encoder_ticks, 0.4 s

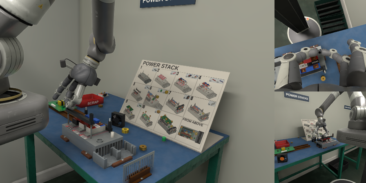R joints 54 33 60 131 -28 64 -60, 347 68 124, -39 29 -87, 54 84 4, 6, tips 0 -18 157, 30 94 176, 0 12 159, -30 94 176. Torso joints 747. Base. Camera -209 -564 391, 84 49 -24, 52 -85 6
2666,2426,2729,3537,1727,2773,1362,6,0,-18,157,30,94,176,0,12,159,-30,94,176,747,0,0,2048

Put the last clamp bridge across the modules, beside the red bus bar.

2651,2440,2712,3538,1719,2753,1376,0,0,-5,149,30,94,176,0,-9,147,-30,94,176,747,0,0,2048
